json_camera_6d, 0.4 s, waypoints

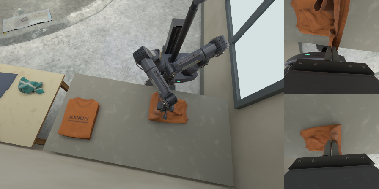R 153 119 1012, -5 38 92, -99 -14 1, 3. L 173 -69 1085, -5 38 92, -99 -12 0, 3. Base. Camera 2069, 4 -38 -92
{"right": {"position": [0.153, 0.119, 1.012], "rotation": [-0.132, 0.915, -0.381, -0.990, -0.140, 0.006], "gripper": 0.003}, "left": {"position": [0.173, -0.069, 1.085], "rotation": [-0.112, 0.916, -0.384, -0.993, -0.121, 0.000], "gripper": 0.003}, "base": [0.000, 0.000, 0.000]}

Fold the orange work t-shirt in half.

{"right": {"position": [0.147, 0.118, 1.012], "rotation": [-0.132, 0.915, -0.382, -0.990, -0.138, 0.011], "gripper": 0.000}, "left": {"position": [0.167, -0.070, 1.086], "rotation": [-0.113, 0.916, -0.385, -0.993, -0.120, 0.005], "gripper": 0.000}, "base": [0.000, 0.002, 0.001]}
